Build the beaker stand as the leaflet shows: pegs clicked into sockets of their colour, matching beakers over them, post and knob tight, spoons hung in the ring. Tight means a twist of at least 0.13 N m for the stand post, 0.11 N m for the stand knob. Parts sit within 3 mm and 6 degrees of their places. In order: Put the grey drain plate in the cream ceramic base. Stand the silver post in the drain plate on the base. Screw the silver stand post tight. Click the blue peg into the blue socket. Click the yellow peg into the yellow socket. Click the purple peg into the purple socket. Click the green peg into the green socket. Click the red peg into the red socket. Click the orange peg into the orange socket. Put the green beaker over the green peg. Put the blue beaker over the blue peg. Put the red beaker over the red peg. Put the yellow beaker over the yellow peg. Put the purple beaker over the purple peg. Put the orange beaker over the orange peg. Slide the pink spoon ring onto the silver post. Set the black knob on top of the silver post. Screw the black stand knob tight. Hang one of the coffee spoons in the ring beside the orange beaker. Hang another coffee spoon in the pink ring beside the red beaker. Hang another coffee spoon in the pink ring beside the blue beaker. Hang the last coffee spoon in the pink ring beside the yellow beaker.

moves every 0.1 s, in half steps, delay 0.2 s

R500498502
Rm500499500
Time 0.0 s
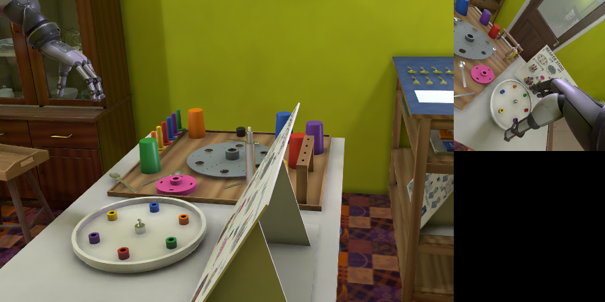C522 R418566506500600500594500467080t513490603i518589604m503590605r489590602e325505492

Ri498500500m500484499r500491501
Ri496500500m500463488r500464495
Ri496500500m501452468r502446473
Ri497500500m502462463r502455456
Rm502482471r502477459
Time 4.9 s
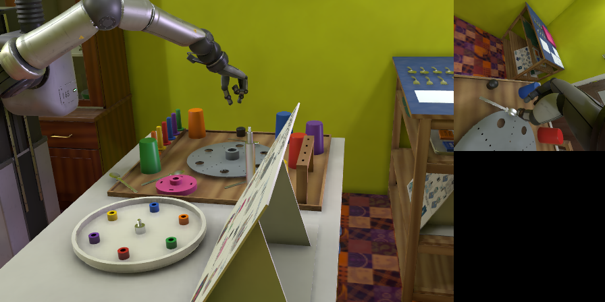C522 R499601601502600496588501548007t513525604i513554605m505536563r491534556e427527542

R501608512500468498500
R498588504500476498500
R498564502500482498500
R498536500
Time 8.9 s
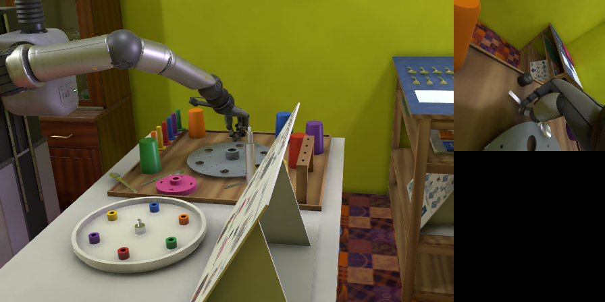C522 R499629606504600496572500569000t513530604i514546606m505537560r491533554e435550544

R471478513505466506500r500500498
R467490516505460510500m500500497r500500498
R475496511505470508500t501507498r500501498
R487498505502482504500
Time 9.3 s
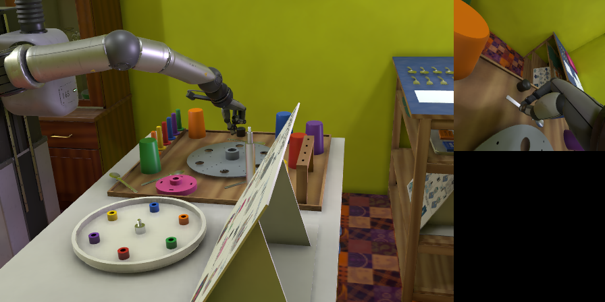C522 R496624607503600498563500577000t513534604i514542605m505537557r491533551e435550540

R494498503
Ri501494498m500501499r500501499
Rt501504499i501496499m500500501r500501500
hold
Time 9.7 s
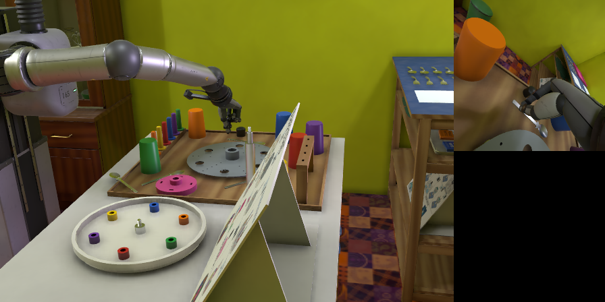C522 R493624608500600500552500585000t512534604i514542605m505537555r491534549e435555537

Ri501497499m500500502r500500501
Rr500500501
Rm500500501
Rt500504498r500500501
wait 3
R498488500
R498474500t500504499
R498456500
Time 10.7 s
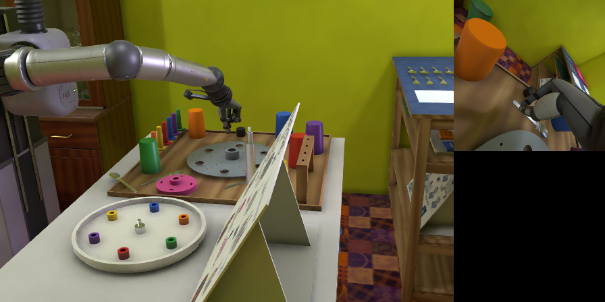C522 R493624609500600500552500585000t513533604i515542605m505537557r491535551e435555537

R498446502m500500501
R498446502
R498456500
R500472500t500504498i500498499
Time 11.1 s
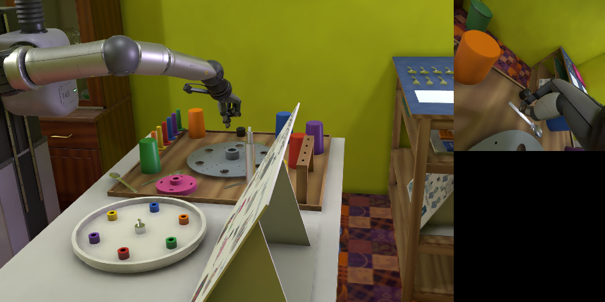C522 R493618609500600500552500585000t512533604i515542605m505537557r491535551e434551536

hold
Rt500503498
hold
hold
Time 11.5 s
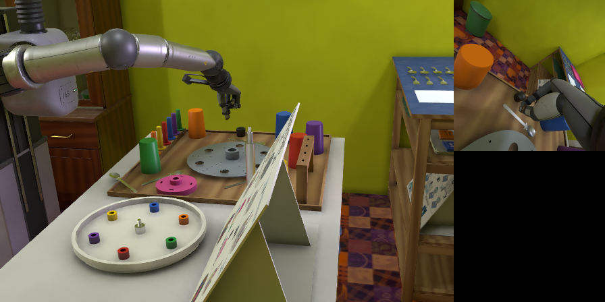C522 R493613609500600500552500585000t512533604i515541605m505537557r491535551e434548536

Rt500503499i500503500
Rt500493502i500514504m500499510
Rt500478503i500532503m499506529r500499502
Rt499462501i503543500m499530545r500499503
Rt501464498i504539496m500549538r500499504
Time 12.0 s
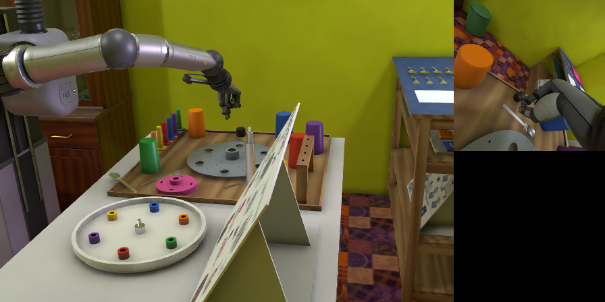C522 R493613609500600500552500585000t512530604i515546606m505536562r491535551e434548536

Ri505525496r500500503
Rt501487496i504513496r500500502
Rt500494498i502506498m501513499
Rt500497499i501502499
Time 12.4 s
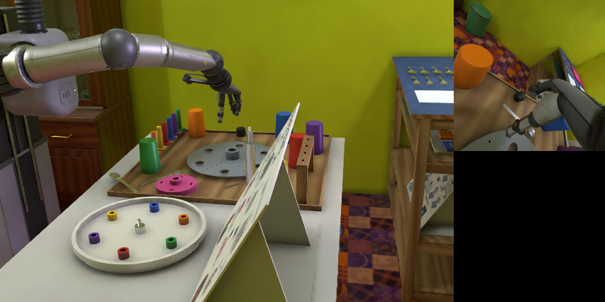C522 R493613609500600500552500585078t513493604i519587605m505580606r491534555e434548536

hold
Rm500502500
hold
Rt500501500i500499500
hold
